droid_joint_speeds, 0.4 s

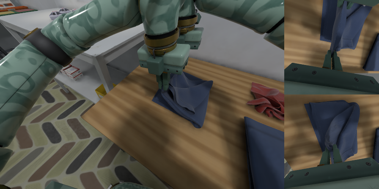R joints 130 7 -92 65 -130 138 24, 615 -57 911, -5 -17 -98, -31 -93 18, 11. L joints 116 17 -68 106 -125 123 28, 489 -6 913, 4 -20 -98, -36 -91 17, 6. Torso joints 103. Base. Head 12 50. Camera 263 16 1125, 63 13 -77, 21 -98 0

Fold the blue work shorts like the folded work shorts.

[-0.20, -0.21, 0.01, -0.20, -0.05, -0.17, 0.12, 0.92, -0.20, 0.25, -0.07, 0.20, -0.06, -0.14, -0.03, 0.96, 0.000, 0.000, 0.000, 0.000, 0.00, 0.00]
